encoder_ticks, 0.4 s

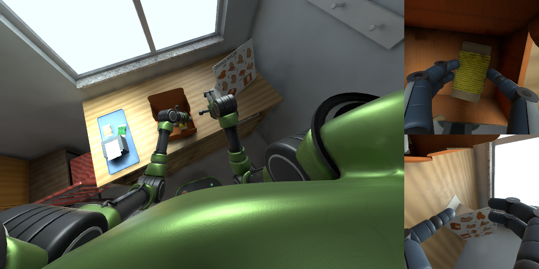R joints -6 -6 135 -1 -106 2, 535 -185 1049, 89 5 -45, 45 3 89, 48, tips 0 -33 129, 12 32 131, -12 32 131. L joints -23 10 89 30 -68 107, 560 -22 843, 30 2 -95, 5 -100 -1, 47, tips 0 33 145, 12 -27 146, -12 -36 147. Torso joints 662. Base. Camera 91 -19 1644, 39 -12 -91, -29 -96 0
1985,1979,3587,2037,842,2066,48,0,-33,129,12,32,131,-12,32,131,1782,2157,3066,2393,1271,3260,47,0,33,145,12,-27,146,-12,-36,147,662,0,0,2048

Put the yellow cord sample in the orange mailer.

1986,1979,3587,2038,842,2066,48,0,-33,129,12,32,131,-12,32,131,1798,2195,2949,2435,1287,3233,32,0,24,144,12,-21,145,-12,-29,146,662,0,0,2048
